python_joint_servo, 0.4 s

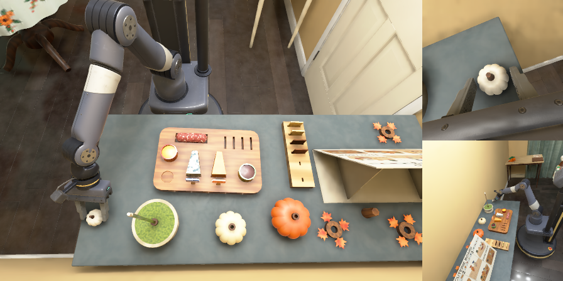R joints 20 35 79 22 27 -31, 657 -176 29, 65 -6 -76, -8 -100 0, 57. Torso joints 256. Base. Camera 724 166 734, -41 3 -91, 1 100 2
arm.servo_j([0.348, 0.618, 1.382, 0.381, 0.474, -0.544])
arm.gripper.move(0.057)
torso.move(0.256)
base.move(0.000, 0.000, 0.000)

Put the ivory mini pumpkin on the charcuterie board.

arm.servo_j([0.344, 0.631, 1.389, 0.390, 0.448, -0.555])
arm.gripper.move(0.056)
